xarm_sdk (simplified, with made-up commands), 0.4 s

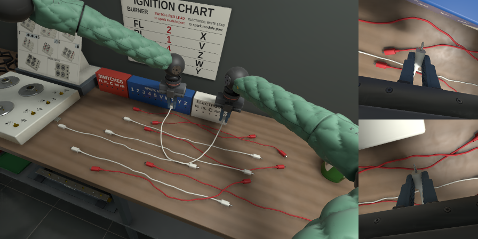R 886 -347 100, 1 0 -100, -4 -100 0, 14. L 884 -98 103, 1 0 -100, 7 -100 0, 14. Base. Camera 231 -292 663, 71 16 -69, 29 -96 7
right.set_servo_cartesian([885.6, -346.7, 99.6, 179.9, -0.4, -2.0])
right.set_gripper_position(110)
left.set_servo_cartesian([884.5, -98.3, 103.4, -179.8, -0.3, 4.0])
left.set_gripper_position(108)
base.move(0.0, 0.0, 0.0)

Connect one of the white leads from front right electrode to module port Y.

right.set_servo_cartesian([910.7, -343.8, 53.4, 179.7, -0.8, -1.9])
right.set_gripper_position(4)
left.set_servo_cartesian([917.8, -113.4, 54.3, -180.2, -0.7, -2.0])
left.set_gripper_position(0)
